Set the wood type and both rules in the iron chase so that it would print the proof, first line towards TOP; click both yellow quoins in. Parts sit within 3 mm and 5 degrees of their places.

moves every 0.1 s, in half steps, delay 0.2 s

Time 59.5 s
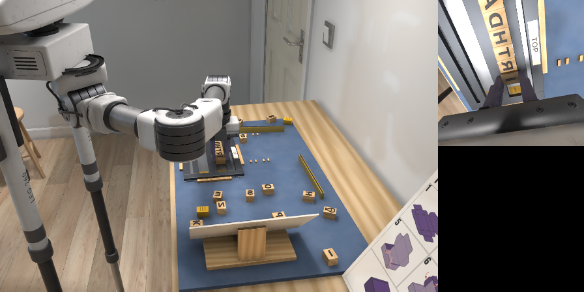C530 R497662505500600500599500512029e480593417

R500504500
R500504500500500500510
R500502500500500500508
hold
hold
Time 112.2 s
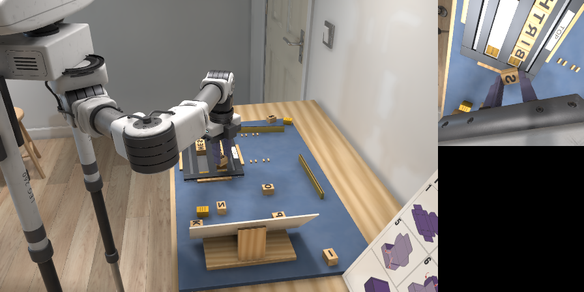C530 R495654495501600499581500559029e471590408

R446512578502562499500
R461518555502546499500
R478522532500528500500
R490522514
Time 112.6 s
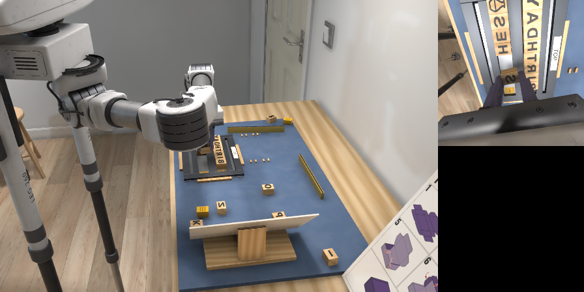C530 R484656511501600500598499518029e483588422

R497516503500504500500e505516502
R500508500
hold
hold
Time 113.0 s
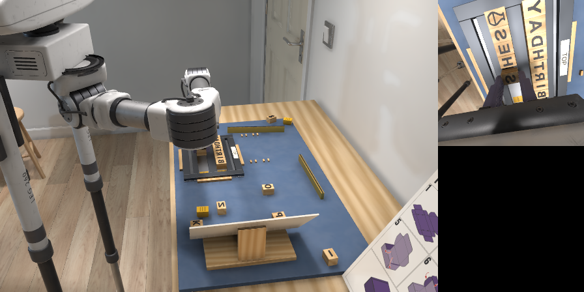C530 R482660513500600500599500512029e485590424

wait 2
R501504502
R501506502
R499508503
R499510503502500499500
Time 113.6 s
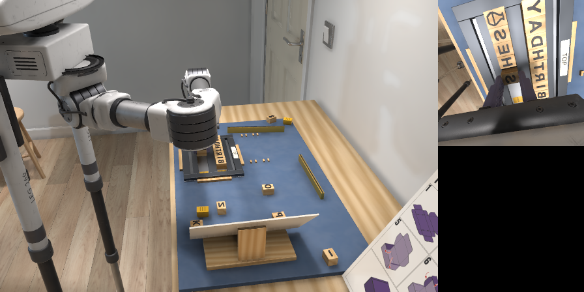C530 R482660513500600500599500512029e486590424

R499510503
R501508502
R501506502
R501506502
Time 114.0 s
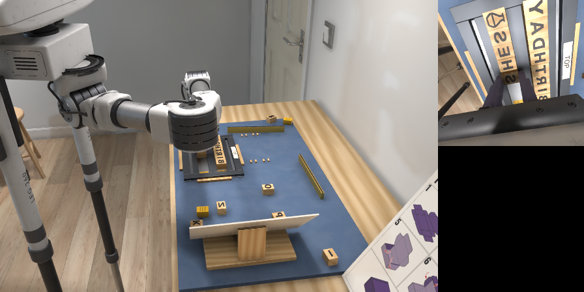C530 R482662514501600500599499512029e486592424

R501506502
R500504500500500500510
R500502500500500500508
hold
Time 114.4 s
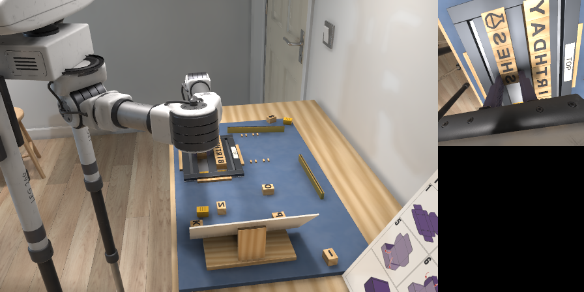C530 R482663514501600500599499512029e486592425

hold
hold
hold
hold
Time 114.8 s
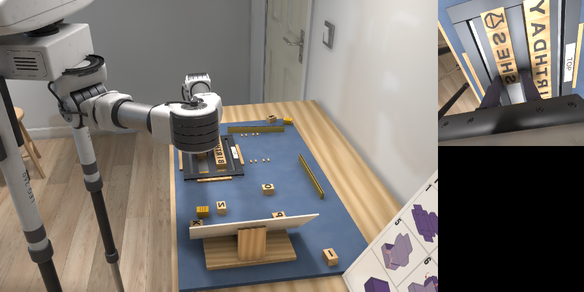C530 R482664514501600500599499512037e486592425

hold
R500490500
R500480500
R503470497500502500500
R508464493498506501518
R523468481496516500500
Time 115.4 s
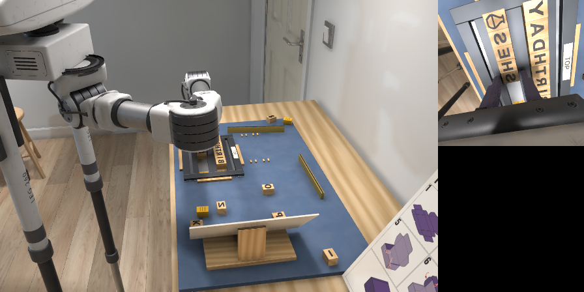C530 R482661514501600500599499512037e486590424

R540476465496528500526
R559488446494536500500
R573496434492540501500
R581500427492542501500
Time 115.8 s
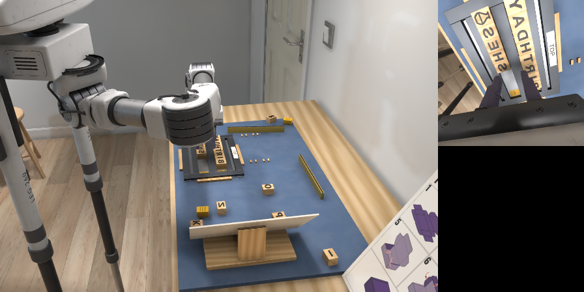C530 R489654508501600497600499496051e481586419

R582500424493542503500
R582500422493542503500
R582500422493542503500
R579502421493540503500
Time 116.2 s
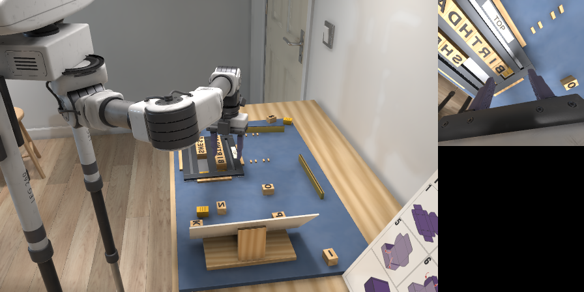C530 R506654492497600492594500465063e475585413

R578500419493540503500
R576500418493542503500
R573500417493542505500
R570500414493542505500e505510502
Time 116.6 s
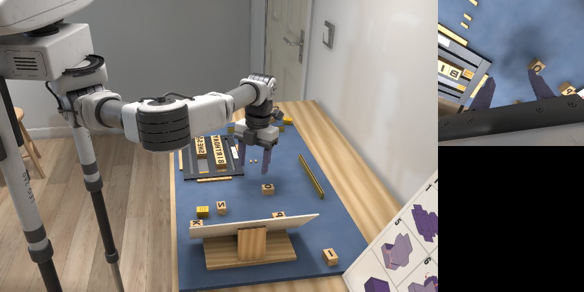C530 R524654474491599489578500438063e473584411

R567500413494542507500
R562500410496540506500
R559500407496540506500
R553502403496540506500
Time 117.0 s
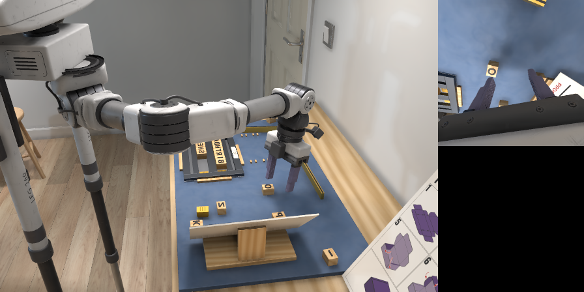C530 R540654452481598490551501414063e475586413

R549502402496536506500
R543500398497526503500
R536502397499516503500
R526504400498508501500
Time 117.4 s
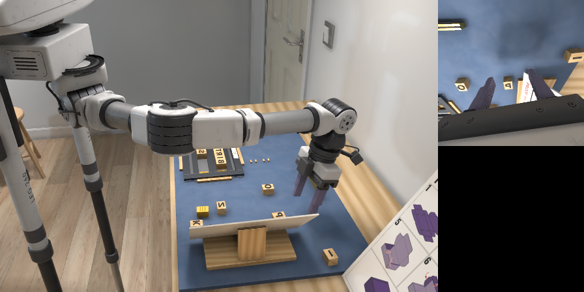C530 R550654433475596493528500404063e478589416

R520508411
R512512436
R506516459
R503514480
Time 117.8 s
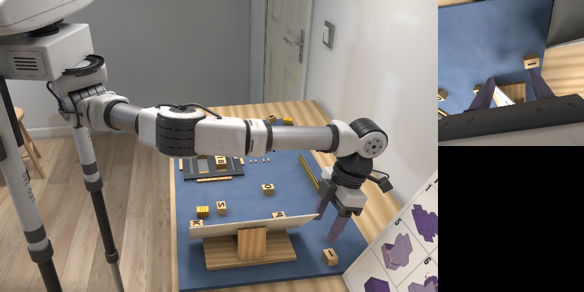C530 R555655411473596494522500403063e481592418

R502510493
hold
hold
hold
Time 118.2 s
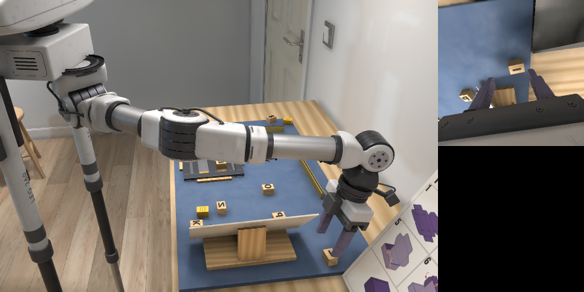C530 R555658408474596494523500403063e481594418

R500500500
R500502500
R499510498500502500500
R499520498
R502522499500502500500
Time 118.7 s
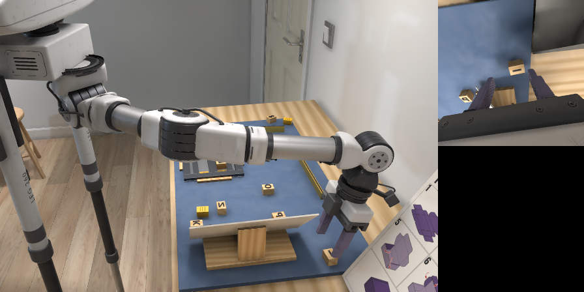C530 R555659408474596494522500403063e481594418

R502520499
R500514500
R500510500
hold
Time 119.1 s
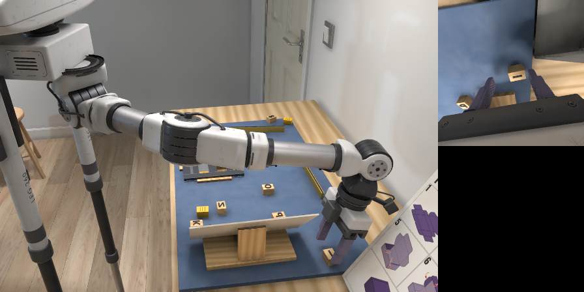C530 R556663408474596494522500402063e482596419

hold
R500500500500500500461
hold
hold
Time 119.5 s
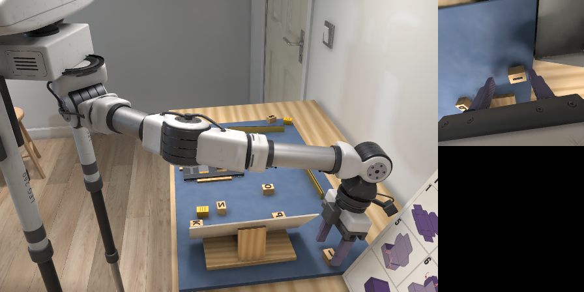C530 R556663408474596494522500402063e482597419

hold
hold
hold
hold
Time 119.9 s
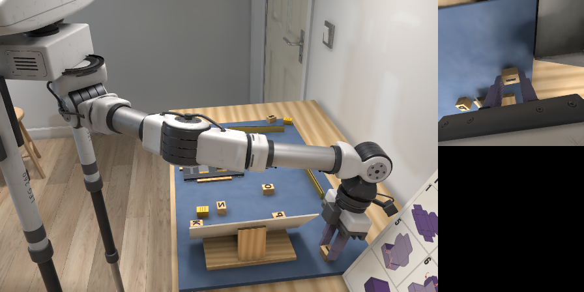C530 R556663408474596494522500402029e482597419

R500500500500500500493
R500500500500500500504
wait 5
R500488500
R500476500
R500464500
R500458504
R498462518
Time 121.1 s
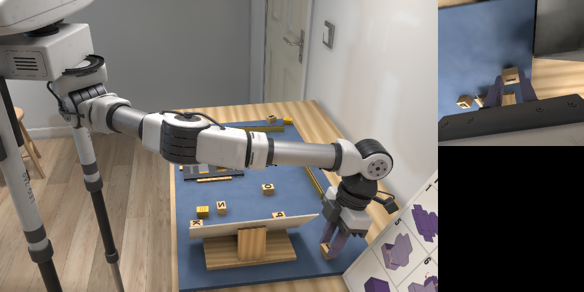C530 R556660408474596494522500402029e482594419

R496472534
R490486559
R483496585501498502500
R474498602501494502500
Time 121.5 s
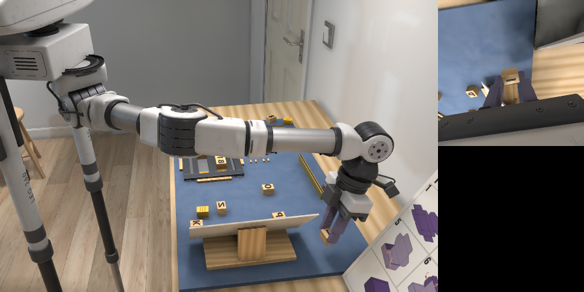C530 R555653413474596494522499402029e480590418

R464498608501486502500
R453500608502474506500
R445500604503464507500
R440498602502458506500
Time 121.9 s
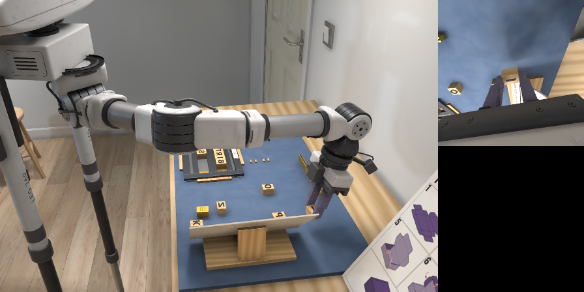C530 R548653436473596491530500405029e478587416

R434498598502454506500
R428500593502452506500
R424500588502454506500
R421500585501454504500
